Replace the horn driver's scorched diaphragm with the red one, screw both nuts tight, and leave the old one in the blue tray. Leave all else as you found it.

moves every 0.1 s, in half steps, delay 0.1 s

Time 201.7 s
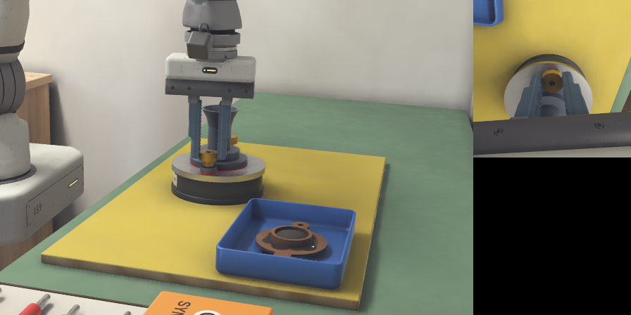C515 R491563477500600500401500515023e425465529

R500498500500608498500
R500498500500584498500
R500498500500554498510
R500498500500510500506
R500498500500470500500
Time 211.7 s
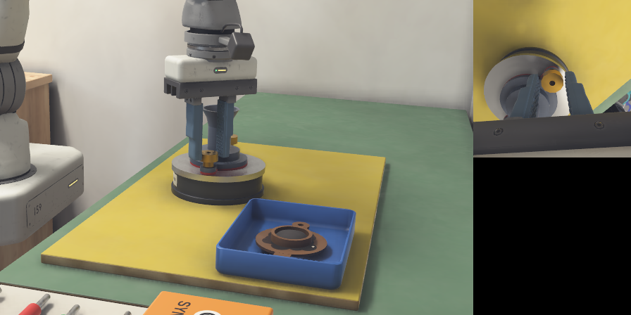C515 R491563477500600500414500449029e425465529

R500500500500500500500
hold
R500500500500504500471
R500500500500518500500
R500498500500540500500
R500498500500570500500
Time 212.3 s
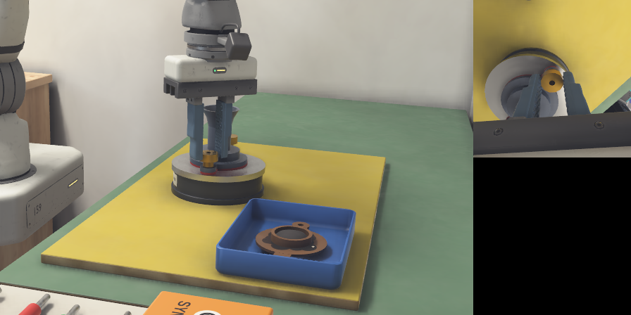C515 R491563477500600500410500456025e425465529

R500498500500596500500
R500498500500608500500
R500498500500612498500
R500498500500612498500
R500498500500608498500
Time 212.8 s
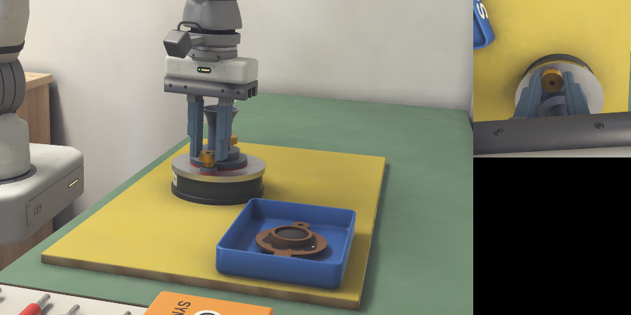C515 R491563477500600499410500544025e425465529

R500498500500584498500
R500498500500554498510
R500498500500510498504
R500498500500470498500
R500498500500430500500
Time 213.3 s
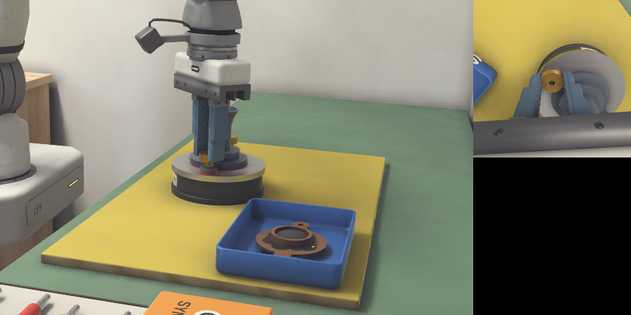C515 R491563477500600500440500580029e425465529

R500500500500404500500
R500500500500392500500
R498500500498388500500
R500500500498388500500
R500500500500394500500
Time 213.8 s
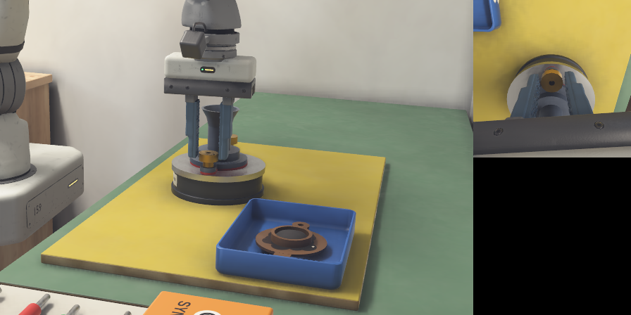C515 R491563477500600499400500502029e425465529

R500500500500416502500
R500500500500446500471
R500500502500490500500
R498500500500530500500
R500498500500570500500
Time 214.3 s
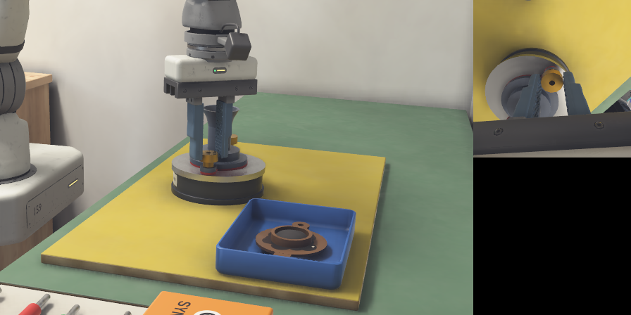C515 R491563477500600500410500456025e425465529

R500498500500598500500
R500498500500608500500
R500498500500610498500
R500498500500612498500
R500498500500608498500
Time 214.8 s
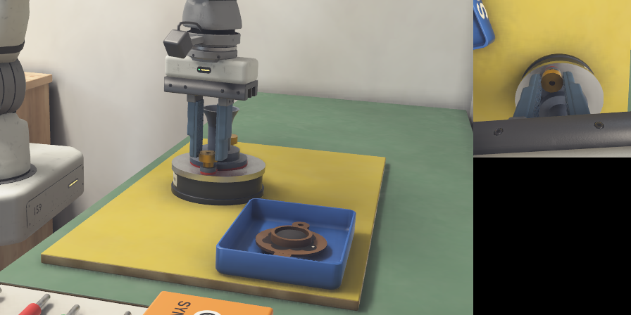C515 R491563477500600500410500544025e425465529

R500498500500584498500
R500498500500554498510
R500498500500510498504
R500498500500470500500
R500500500500432500500
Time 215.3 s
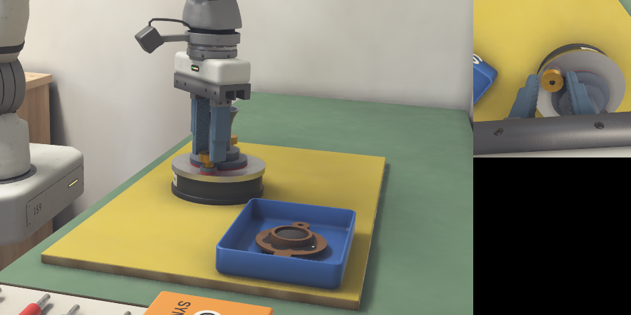C515 R491563477500600500440500580035e425465529

R500500500500404500500
R500500500500390500500
R500500500500388500500
R500500500500388500500
R500500500498394500500
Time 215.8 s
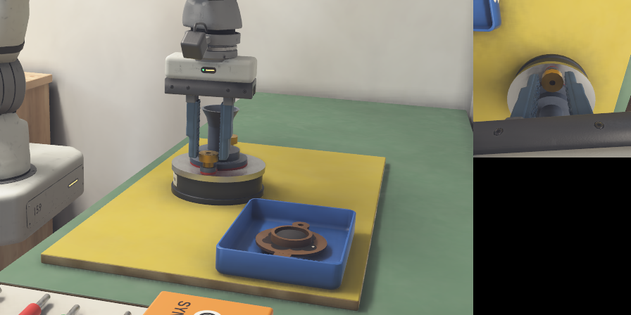C515 R492563477500600500400500502029e425465529

R500500500498416500500
R500500502500446500471
R498500500500490500500
R498498500500530500500
R500498500500570500500
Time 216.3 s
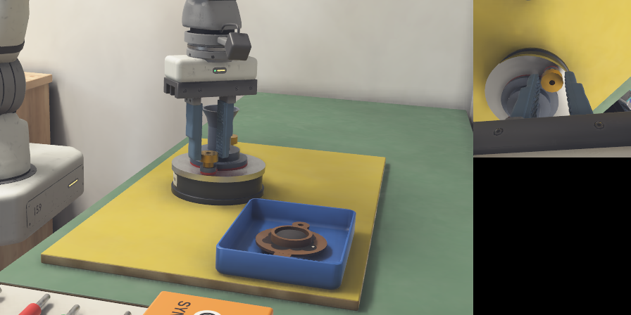C515 R491563477500600499410500457026e425465529

R500498500500596500500
R500498500500608498500
R500498500500612498500
R500498500502612498500
R500498500502608498500
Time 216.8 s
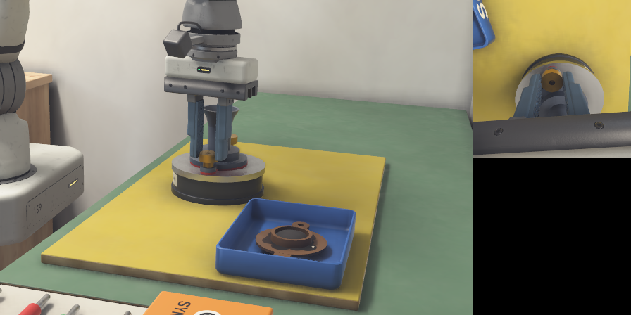C515 R491563477500600499410500544024e425465529

R500498500500584500500
R500498500500556500500
R500498500500530500500
hold
hold
